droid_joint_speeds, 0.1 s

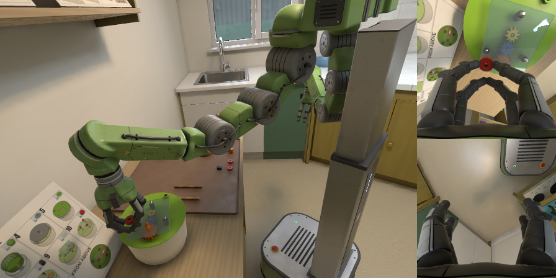R joints 48 -33 41 110 109 160 -28, 251 -385 35, 0 0 -100, 0 100 0, 126, tips 18 -74 147, 18 74 147, -18 74 147, -18 -74 147. L joints 78 54 11 49 116 153 104, 209 780 186, 0 0 -100, -41 -91 0, 19, tips 18 17 146, 18 -19 147, -18 -5 146, -18 6 146. Torso joints 746. Base. Camera -267 874 647, 66 -57 -49, -69 -71 -12

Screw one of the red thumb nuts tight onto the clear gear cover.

[0.00, 0.00, 0.00, 0.00, 0.00, 0.00, 0.00, 0.00, 0.000, 0.000, 0.000, 0.000, 0.000, 0.000, 0.000, 0.000, 0.000, 0.000, 0.000, 0.000, 0.01, 0.01, -0.07, 0.03, 0.07, -0.08, 0.06, 0.96, 0.000, 0.000, 0.000, 0.000, 0.000, 0.000, 0.000, 0.000, 0.000, 0.000, 0.000, 0.000, 0.000, 0.000, 0.000, 0.00]
